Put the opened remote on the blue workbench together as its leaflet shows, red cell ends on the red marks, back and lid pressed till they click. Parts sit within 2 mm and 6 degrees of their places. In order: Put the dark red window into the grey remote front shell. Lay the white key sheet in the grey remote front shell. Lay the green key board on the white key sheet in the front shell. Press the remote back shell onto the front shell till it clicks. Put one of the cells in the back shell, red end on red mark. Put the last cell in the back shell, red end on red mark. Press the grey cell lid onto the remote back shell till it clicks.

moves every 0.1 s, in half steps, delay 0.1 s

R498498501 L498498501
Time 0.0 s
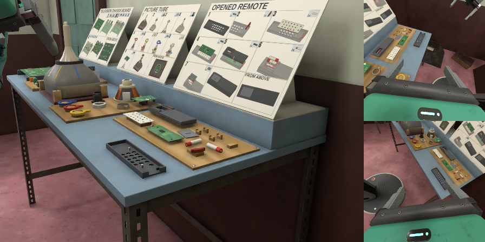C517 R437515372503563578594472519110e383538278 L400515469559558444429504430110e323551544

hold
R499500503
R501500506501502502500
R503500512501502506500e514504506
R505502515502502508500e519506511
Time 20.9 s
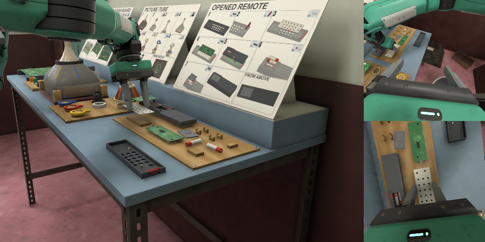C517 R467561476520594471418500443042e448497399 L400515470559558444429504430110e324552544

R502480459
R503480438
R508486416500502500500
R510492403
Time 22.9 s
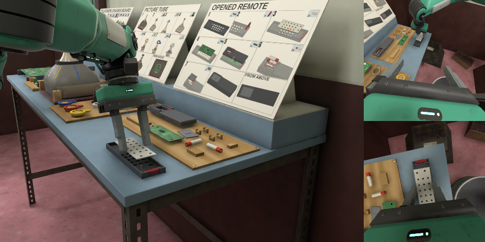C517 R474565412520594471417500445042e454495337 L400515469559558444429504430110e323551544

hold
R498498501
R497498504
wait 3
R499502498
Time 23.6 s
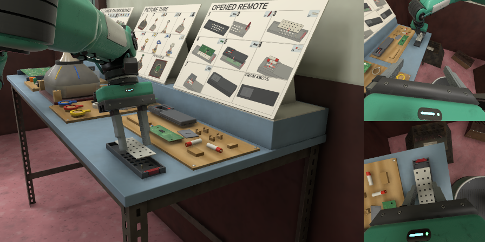C517 R474565413520594471417500445042e454495337 L400515469559558444429504430110e323551544

R499504498
R498508496
R498508496
R499508498
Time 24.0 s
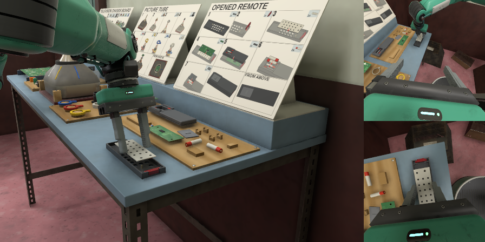C517 R474567412519594471417500445042e454496337 L400515469559558444429504430110e323551544

R500506500
R497504499
R497502499
hold
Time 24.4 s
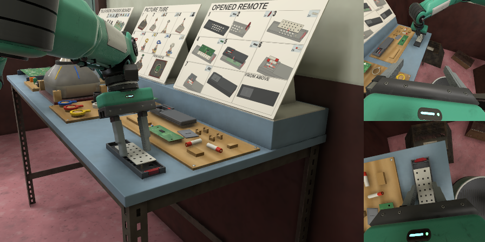C517 R474568412520594471417500445042e454497337 L400515469559558444429504430110e323551544

R500500500500500500509
hold
R497498499
hold
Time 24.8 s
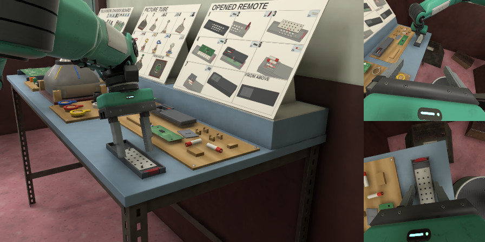C517 R474568412519594471417500444051e454497337 L400515469559558444429504430110e323551544

hold
hold
R500490500
R499482503
R502468508
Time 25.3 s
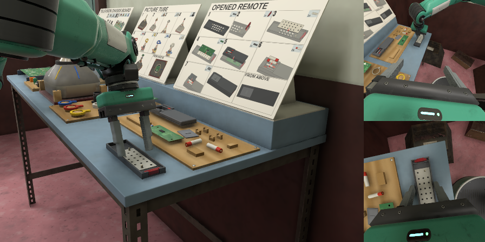C517 R474567412519594471417500445051e454496337 L400515469559558444429504430110e323551544

R505458520500500500506
R513458540
R521466561500498500500
R531478581
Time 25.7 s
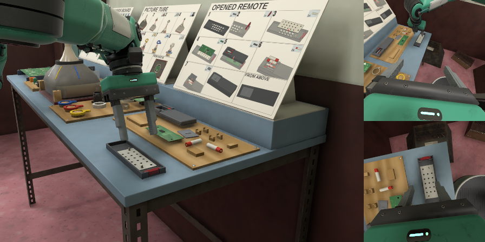C517 R477559420519594471417500444057e455493345 L400515469559558444429504430110e323551544

R533490591
R534500592
R532504587502498499500
R525514568
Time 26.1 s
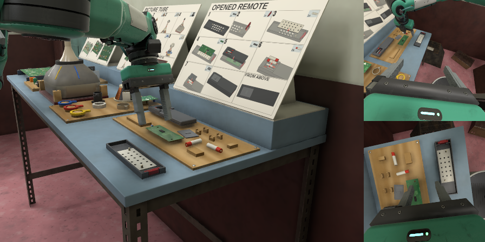C517 R484558439519594471418500443057e456494364 L400515470559558444429504430110e323551544

R517520548
R511522526
R505516511
R501510502
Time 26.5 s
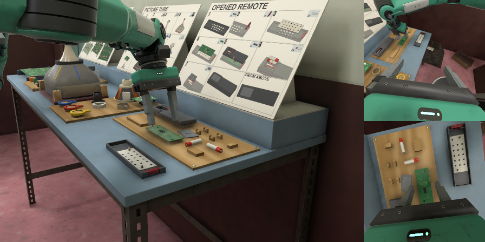C517 R487563447520594472418500443057e455496372 L400515470559558444429504430110e323551544

hold
hold
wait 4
R498498496
hold
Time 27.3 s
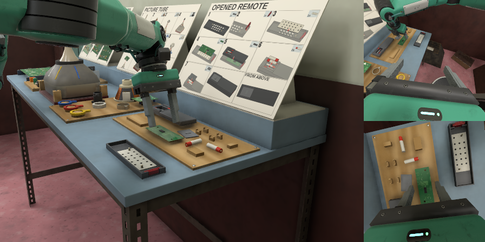C517 R487563447520594472418500443057e455497372 L400515470559558444429504430110e323551544

hold
hold
R500504500
R500510500
R497518499
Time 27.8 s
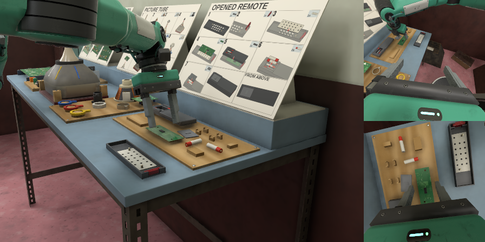C517 R487564447520594472418500443057e455497372 L400515470559558444429504430110e323551544

R497522499
R499520498
R499516498500502500500
R499512498
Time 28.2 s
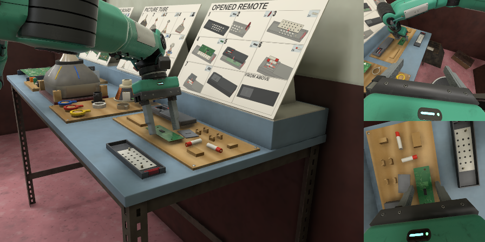C517 R487569447520594472417500444057e455500373 L400515470559558444429504430110e323551544

R499510498500500500500
R499508498
hold
R497504499
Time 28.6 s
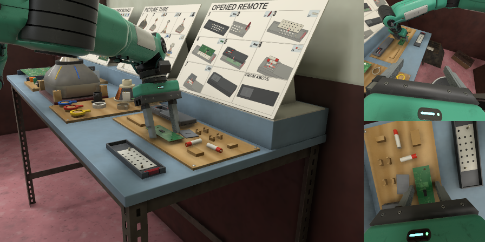C517 R487570447520594472417500444057e455500373 L400515470559558444429504430110e323551544

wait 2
R497496499
R497488499
R499486498
hold
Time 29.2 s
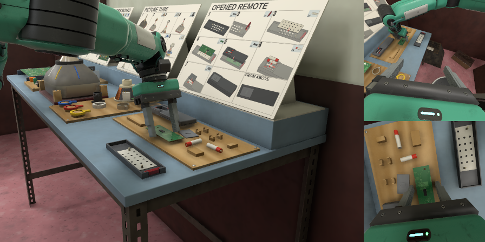C517 R487569447520594472417500444057e455500373 L400515470559558444429504430110e323551544

hold
R499498498500500500483
hold
hold
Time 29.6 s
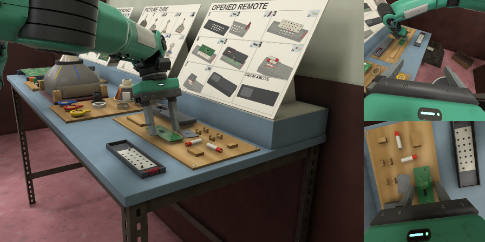C517 R487569447520594472417500444042e455500373 L400515470559558444429504430110e323551544

R497498499500500500497
hold
R497494499
R499488498
R499474498e503482505
R499466498
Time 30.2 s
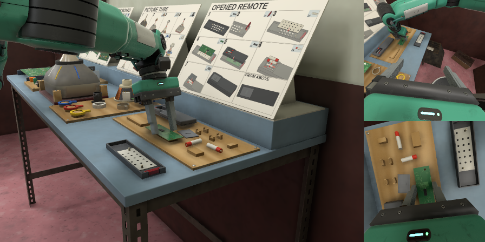C517 R487567447519594472417500443042e455498373 L400515470559558444429504430110e323551544

R499466498
R497476499
R499486498
R499494498
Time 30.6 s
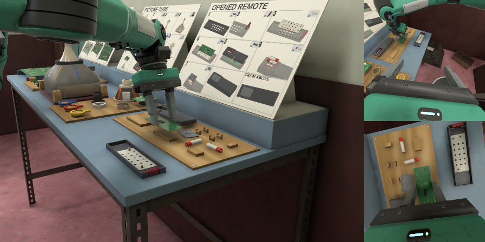C517 R487562447520594472418500443042e455495372 L400515470559558444429504430110e323551544

hold
hold
R498492496500490500500
R498488492500478500500
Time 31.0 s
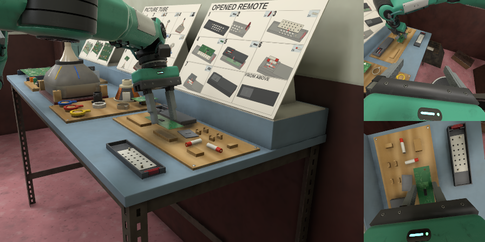C517 R487561447520594472419500441042e456495372 L400515470559558444429504430110e323551544

R497482484500460500500
R494482478500442500500
R494484474500430500500
R492488470501424502500
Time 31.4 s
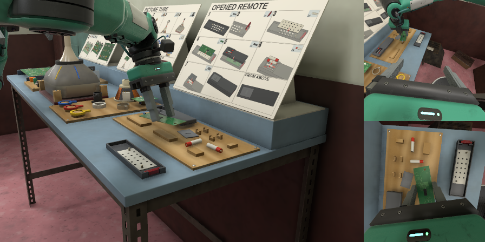C517 R486558443530594482447500415042e457491361 L400515470559558444429504430110e323551544

R492494470501420502500
R490498471500418500500
R489500472498418501500
R488498475498418501500e490488429
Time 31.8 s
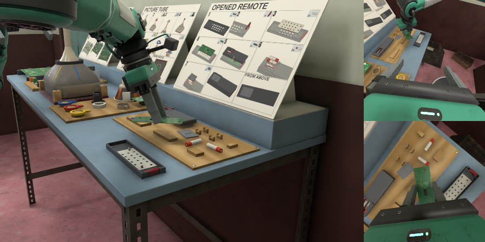C517 R484557437535594501504500400042e456490344 L400515470559558444429504430110e323551544

R487498473501420502500
R486498471501420502500
R483500470501418502500
R484500472500418500500
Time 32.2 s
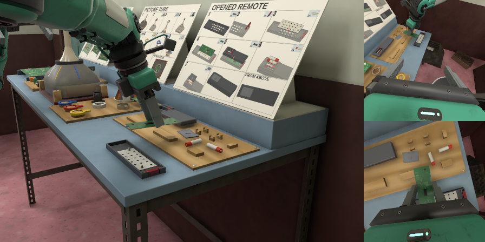C517 R481557431528594521559500419042e452488329 L400515469559558444429504430110e323551544

R484498472500418500500e482494451
R481498471498418501500
R481498469499418503500
R480500468501418502500
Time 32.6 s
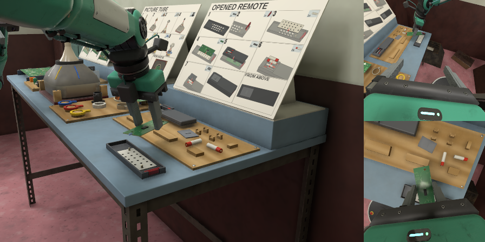C517 R478557425511594532594500467042e448488319 L400515469559558444429504430110e323551544

R481498467500418500500
R481500467500420500500
R481506469501424502500
R483514470501430502500
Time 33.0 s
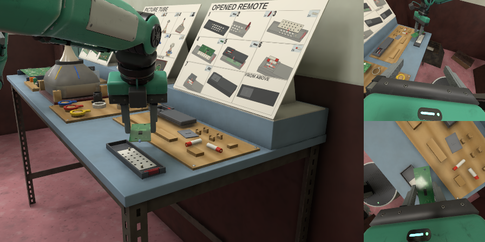C517 R475558418492594534597500523042e446490314 L400515469559558444429504430110e323551544

R486524476498444501500
R488530481498458501500e504506509
R492526488500474500500e504504509
R496518493499486498500e503506505
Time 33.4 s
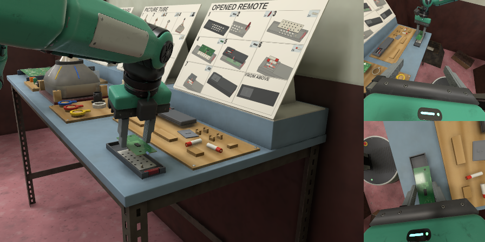C517 R473564414481594530585500553042e446492314 L400515469559558444429504430110e324552544

hold
R497502499500498500500
R497498499
hold
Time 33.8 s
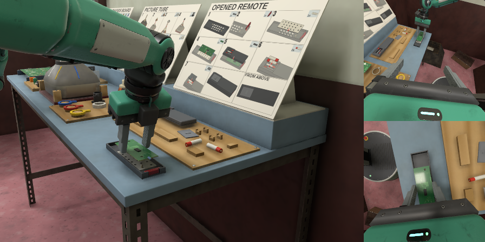C517 R472565414481594529583500555042e446492314 L400515469559558444429504430110e324552544

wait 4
R498498501
hold
hold
R498498501
hold
hold
R498500501
R496502502
R496504502
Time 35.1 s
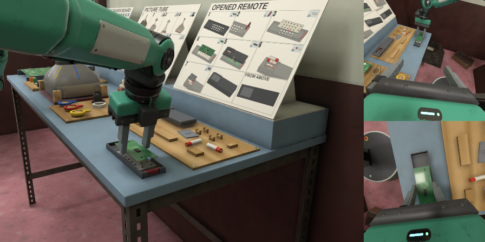C517 R472566414481594529583500555042e446493315 L400515469559558444429504430110e324552544

R498506501
R498508501
R498506501
R498504501
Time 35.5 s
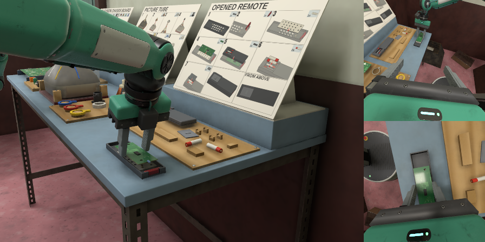C517 R472567414481594529583500555042e446493315 L400515469559558444429504430110e324552544

hold
hold
R498498501500500500509
hold
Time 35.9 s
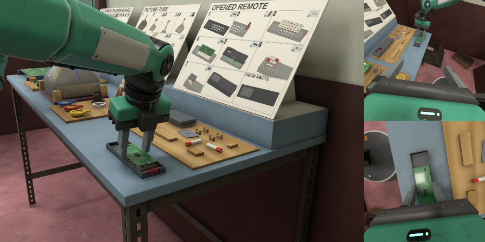C517 R472568414481594529583500555042e446494315 L400515469559558444429504430110e324552544

hold
hold
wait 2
R497492499
R498482501
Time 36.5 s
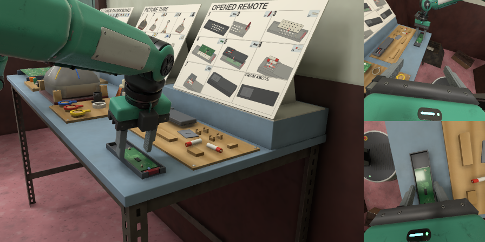C517 R472567414481594529583500555051e446493315 L400515469559558444429504430110e324552544

R501466511
R504456522500500500515
R509458545
R513466567
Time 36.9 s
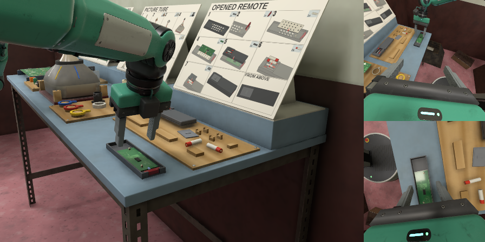C517 R473560419481594529583500555066e448491319 L400515469559558444429504430110e324552544

R516478588
R518490600
R519496607502498499500
R521498606e523506609
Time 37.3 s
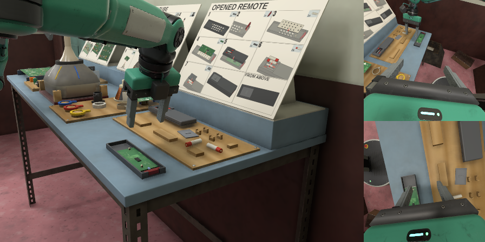C517 R477557439480594529583501556066e454492337 L400515470559558444429504430110e324552544

R521498606502500499500e516504610
R519498607e510502611
R521498606
R523496605502500499500
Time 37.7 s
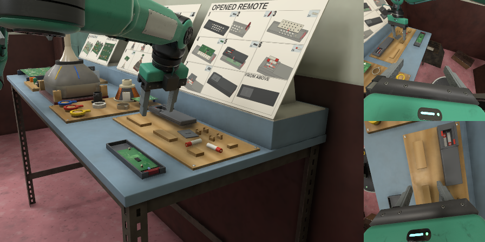C517 R482557462480593529583501556066e457492361 L400515470559558444429504429110e324552544

R521500601
R518504596
R515510580
R511516559502500499500
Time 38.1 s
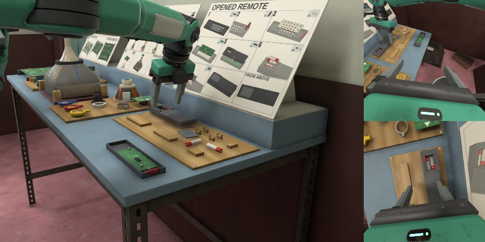C517 R486558482479593530583501556066e453495384 L400515470559558444429504430110e324552544

R508518534
R503516514
R501508502
hold
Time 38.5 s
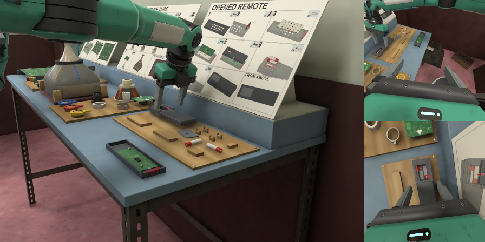C517 R487562487479593530583500556066e451497391 L400515470559558444429504430110e324552544

hold
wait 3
R498498496
hold
hold
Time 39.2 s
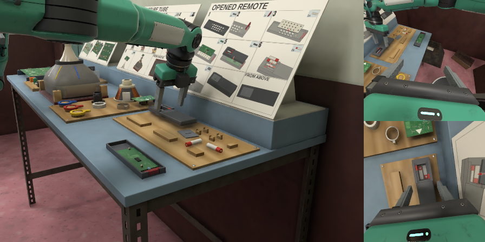C517 R487562487479593530583500556066e451497391 L400515470559558444429504430110e324552544

hold
R499500498
R499506498
R499512498
R499516498
R499516498500498500500
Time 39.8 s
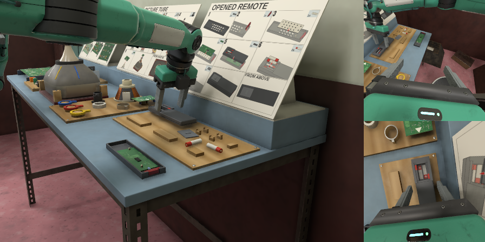C517 R487564487479593530583500556066e451499392 L400515470559558444429504430110e324552544

R499514498
R497508499
hold
hold
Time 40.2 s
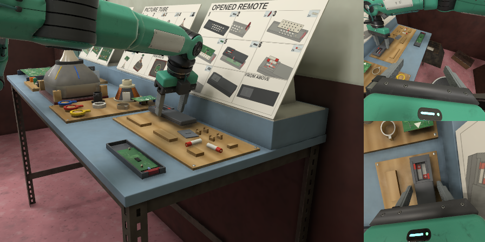C517 R488567488479593530582500557066e450500392 L400515470559558444429504430110e324552544

R498498496500500500477
hold
hold
hold
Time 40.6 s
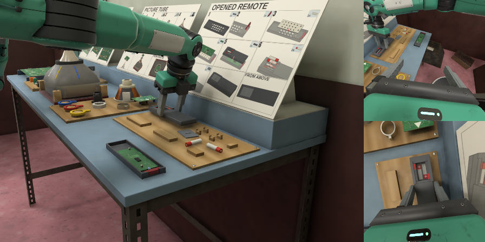C517 R488567487479593530582500557051e450500392 L400515470559558444429504430110e324552544

hold
R499494498
R499490498500500500490
R497480499
R497472499
R499470498
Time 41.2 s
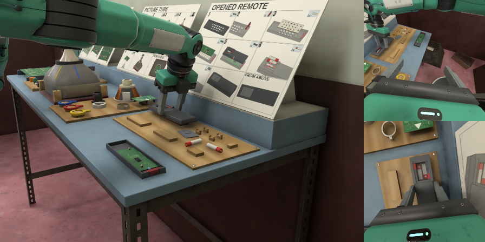C517 R487564488479593530582500557051e450498392 L400515470559558444429504430110e324552544

R499478498
R498488496
hold
hold
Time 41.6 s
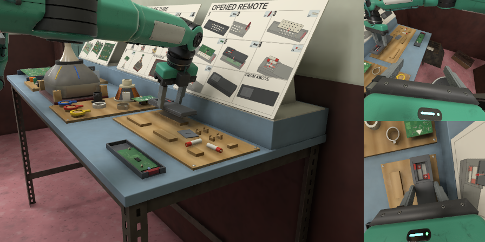C517 R488561487479593530582500557051e451497392 L400515470559558444429504430110e324552544

hold
R498492492
R496486482
R496480460
R493480436
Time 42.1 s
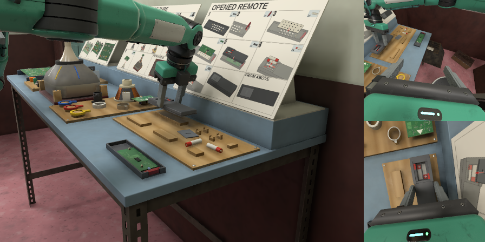C517 R487559485479593530582500557051e453496386 L400515470559558444429504430110e324552544

R492484415
R489492401
R490496393500502500500
R488498390
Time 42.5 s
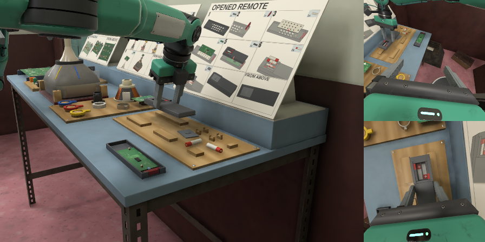C517 R486557467480593530582500557051e456494364 L400515470559558444429504430110e324552544

R488498390e498492396
R489498392501500502500e492494402
R490498393e486494404 Le496500500
R489504396
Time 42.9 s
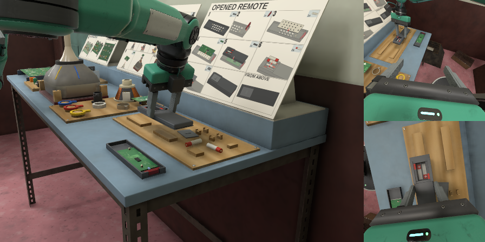C517 R484556445480593531583499556051e455492341 L400515470559558444429504430110e322551544

R490508411
R492510430
R493512454
R495510476
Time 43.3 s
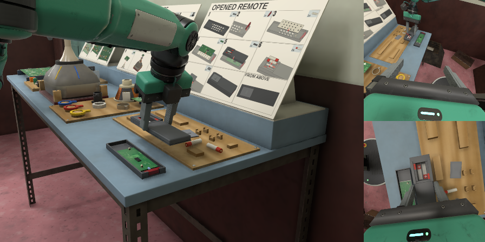C517 R482559427480593531583499556051e451492327 L400515469559558444429504430110e323551544

R496504493
hold
hold
R499498498
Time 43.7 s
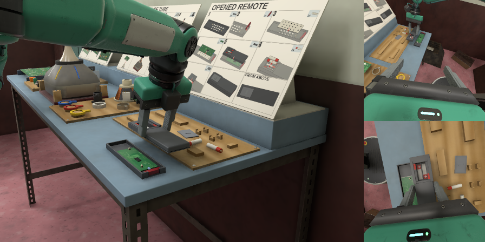C517 R482560426480593531583500556051e451493327 L400515469559558444429504430110e323551544

hold
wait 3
R496498502
R497498504
hold
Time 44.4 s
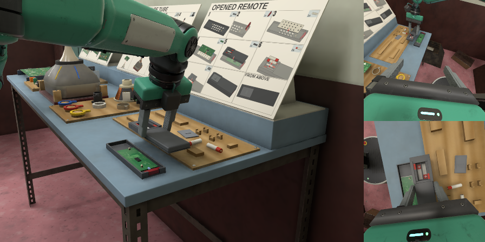C517 R482560426480593531583500556051e451493327 L400515469559558444429504430110e323551544

hold
hold
R488500493
R477504485497500499500
